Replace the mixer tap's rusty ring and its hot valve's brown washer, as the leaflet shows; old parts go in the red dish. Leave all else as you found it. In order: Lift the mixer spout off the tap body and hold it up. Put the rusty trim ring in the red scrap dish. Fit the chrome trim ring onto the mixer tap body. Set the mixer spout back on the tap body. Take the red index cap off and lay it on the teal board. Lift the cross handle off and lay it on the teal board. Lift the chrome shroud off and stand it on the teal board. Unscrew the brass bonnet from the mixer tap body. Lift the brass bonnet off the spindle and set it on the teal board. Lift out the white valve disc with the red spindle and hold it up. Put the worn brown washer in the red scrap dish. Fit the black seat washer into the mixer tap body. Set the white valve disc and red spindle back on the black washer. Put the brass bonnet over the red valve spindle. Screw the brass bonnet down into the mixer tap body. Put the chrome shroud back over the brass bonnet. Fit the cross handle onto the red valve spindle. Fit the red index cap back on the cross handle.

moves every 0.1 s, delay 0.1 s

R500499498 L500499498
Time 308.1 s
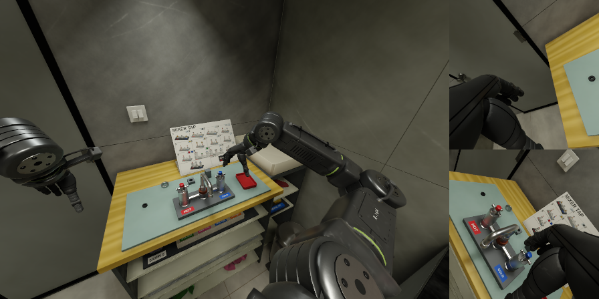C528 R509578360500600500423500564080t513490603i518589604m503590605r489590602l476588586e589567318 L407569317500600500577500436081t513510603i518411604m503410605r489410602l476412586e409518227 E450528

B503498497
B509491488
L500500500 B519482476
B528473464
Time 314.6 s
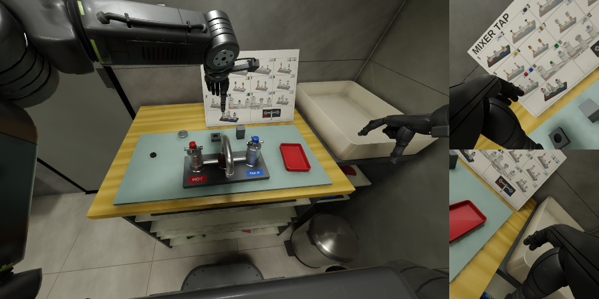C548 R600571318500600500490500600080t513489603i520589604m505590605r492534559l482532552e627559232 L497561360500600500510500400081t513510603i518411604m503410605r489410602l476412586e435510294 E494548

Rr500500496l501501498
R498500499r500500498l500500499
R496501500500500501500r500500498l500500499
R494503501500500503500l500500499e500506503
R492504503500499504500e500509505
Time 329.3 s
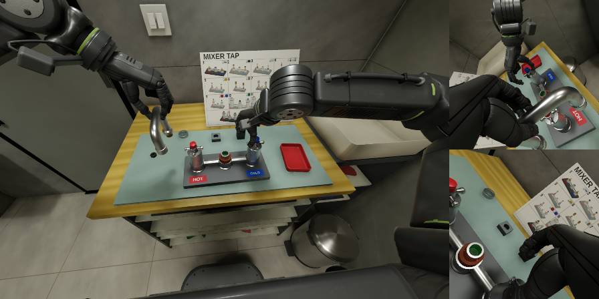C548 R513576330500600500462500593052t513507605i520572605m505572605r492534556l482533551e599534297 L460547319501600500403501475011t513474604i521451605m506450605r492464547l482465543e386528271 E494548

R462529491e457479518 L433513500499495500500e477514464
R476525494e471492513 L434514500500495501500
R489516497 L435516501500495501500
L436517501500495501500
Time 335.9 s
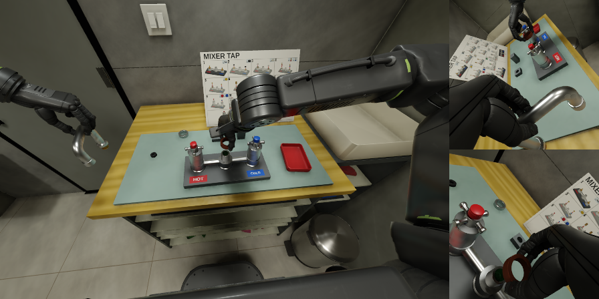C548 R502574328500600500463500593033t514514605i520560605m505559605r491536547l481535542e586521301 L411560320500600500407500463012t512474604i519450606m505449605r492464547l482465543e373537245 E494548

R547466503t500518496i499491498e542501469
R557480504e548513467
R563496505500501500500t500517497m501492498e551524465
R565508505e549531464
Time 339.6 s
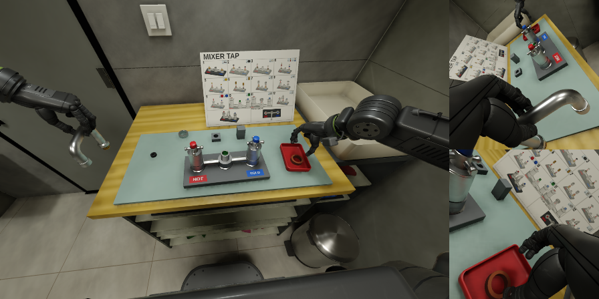C548 R562586335500600500461500592051t513507604i520571606m506571605r492534552l482533547e625547261 L411560321500600500407500463011t511474604i521451606m506449605r492464547l482465543e373537246 E494548

R448463516500493500500l500500501
R441474518500493500500
R437485519500493500500
R435494519500493501500l500500501e459472549
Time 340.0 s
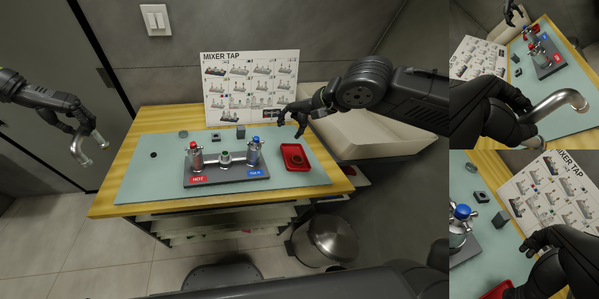C548 R547573339500600500454500589053t513507605i520572605m506572605r492534555l482534549e618536275 L411560321500600500407500463011t512474604i521451606m506449605r492464547l482465543e373537246 E494548

R434501519501493501500
R434506519501492501500
R435510519501492501500l501499500
R435513519501492501500
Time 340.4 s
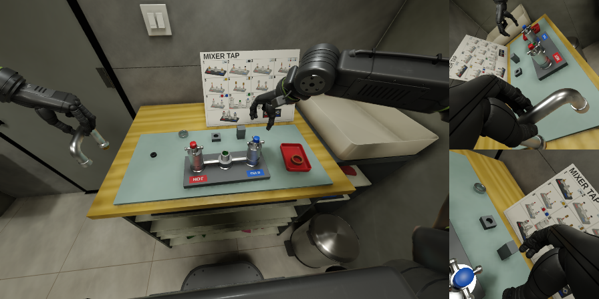C548 R526572346500600500447501585053t513507605i520572605m506572605r492534556l482534550e605528290 L411560321500600500407500463011t512474604i521451606m506449605r492464547l482465543e373537245 E494548

R436516520501493501500e446498538
R437519519501493501500e445502535
R437521519501493501500e443506532 Lt506474489i496515493
R438523519501493501500e442511529
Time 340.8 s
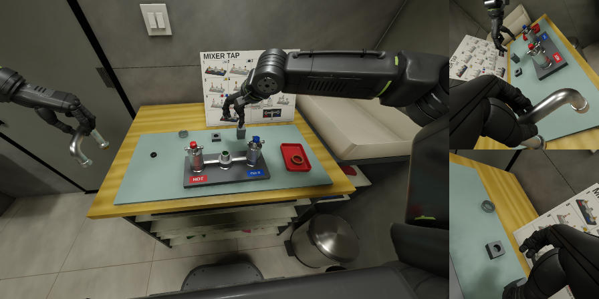C548 R505576353500600500440501580053t513507605i520572605m506572605r492534556l482533550e588526303 L411560321500600500407500463011t512474604i521451606m506449605r492464547l482465543e373537245 E494548

R439524519501493501500e441515526
R440525519501493501500e441519522
R440526519501493501500e439524519
R441528519501493501500e437526515
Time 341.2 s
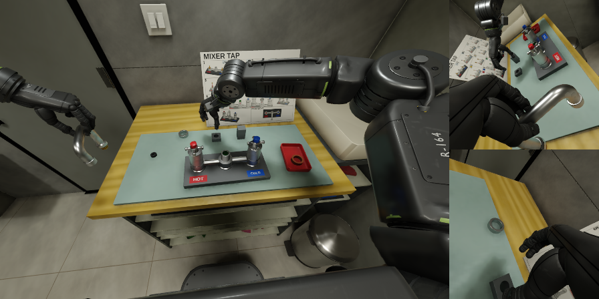C548 R485584359500600499433501575053t513507605i520572605m506572605r492534556l482533550e569530312 L411560320500600500407500463011t514474604i519450605m505451604r492464547l482465543e373537245 E494548

R442529518501493501500 Lt502473489i498515494m499509496
R445528517501493501500
R456524514501495501500
R469519510501496500500
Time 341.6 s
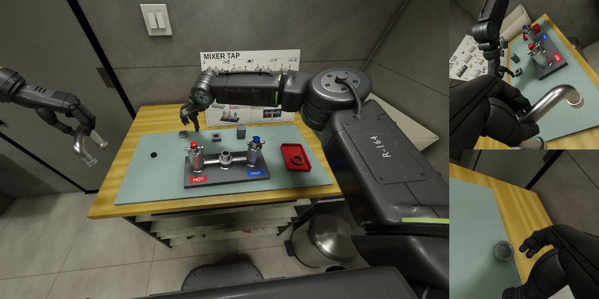C548 R465593365500600499428501569053t513507605i520572605m506572605r492534556l482533550e549538316 L412560320500600500407500463011t514474604i520450606m505450605r492464547l482465543e373537245 E494548

R483512506
hold
hold
R501500499501500501500
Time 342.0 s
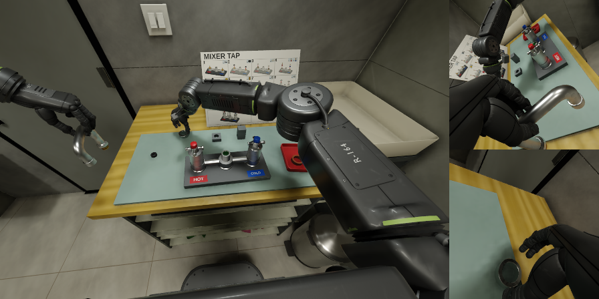C548 R457598368500600499425501566053t513507605i520572605m506572605r492534556l482533550e540544315 L412560320500600500407500463011t514474604i520450606m505450605r492464547l482465543e373537245 E494548

hold
hold
Lt502474489m500510495
R501504500
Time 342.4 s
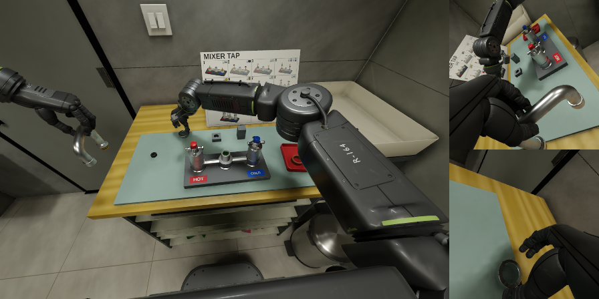C548 R457598368500600500425500566053t513507605i520572605m506572605r492534556l482533550e540544315 L412560320500600500407500463011t514474604i520450606m505450605r492464547l482465543e373537245 E494548

R501512501
R501518501
R501519500
R501514500
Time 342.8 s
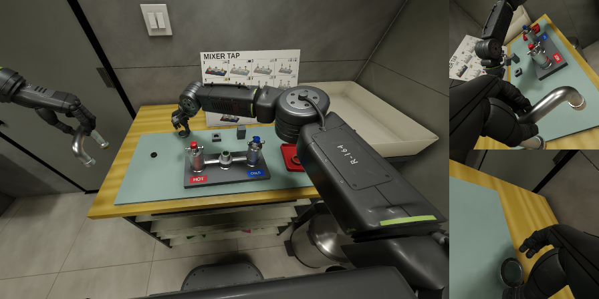C548 R457601368500600500425500566053t513507605i520572605m506572605r492534556l482533550e539546315 L412560320500600500407500463011t513474604i520450606m506450605r492464547l482465543e373537245 E494548

hold
hold
hold
Rt500505500i500495500m500495500
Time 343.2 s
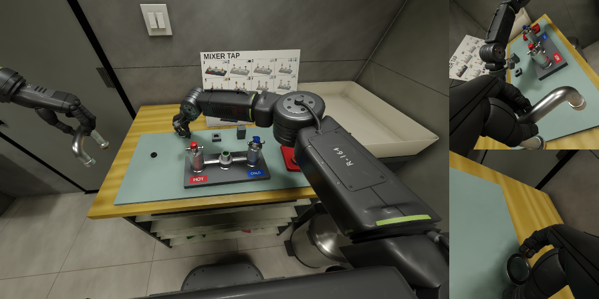C548 R457604369500600500425500566053t513507605i520572605m506572605r492534556l482533550e539548316 L412560320500600500407500463011t513474604i520450606m506450605r492464547l482465543e373537245 E494548

hold
Rm500495500
Rt500504500i500495500m500495500
Rt500504500i500495500m500495500
Rt500504500i500495500m500500499
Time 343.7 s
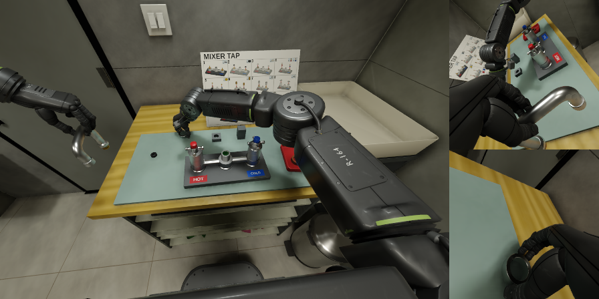C548 R457604369500600500425500566043t513511605i520566605m505567606r492534556l482533550e539548315 L412560320500600500407500463011t513474604i520450606m506450605r492464547l482465543e373537245 E494548

Rt500504500i500494500
Rt500499500i500494500
Rt500501500i499499500m500500501
Rt500507499i499497499m500496500r500500499
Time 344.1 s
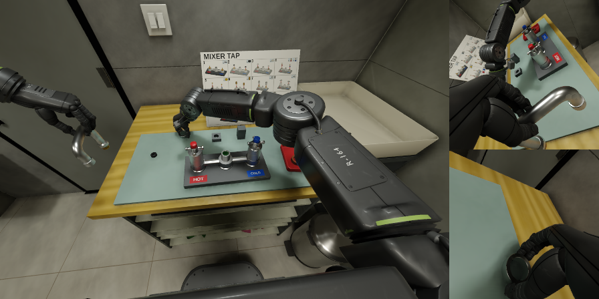C548 R457604369500600500425500566040t513512605i521562606m505567605r492534556l482533550e539548316 L412560320500600500407500463011t513474604i520450606m506450605r492464547l482465543e373537245 E494548

Rt501514498i499495498m500494499r500500497l500500498
Rt501517497i499493498m500493498
R502497499t501514498i499492499l501500498
R502491498500501500500t501514497i499489498m500495499r500500498l501500498
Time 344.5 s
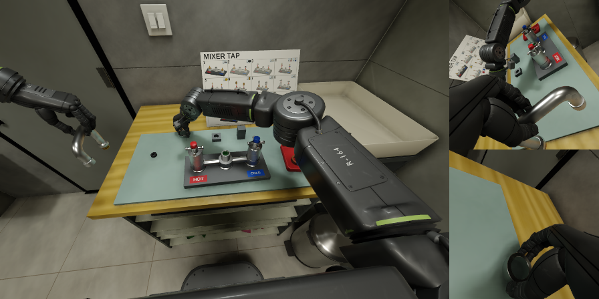C548 R457604369500600500425500566034t512515604i520562605m505563604r492534553l482533548e539548316 L412560320500600500407500463011t513474604i520450606m506450605r492464547l482465543e373537245 E494548

R508483493500503500500r500500498e509484500
R517476483500506500500i499488498r500500498l500500498
R529472472500509500500t502514497r500500498l500500498
R539470464500512500500
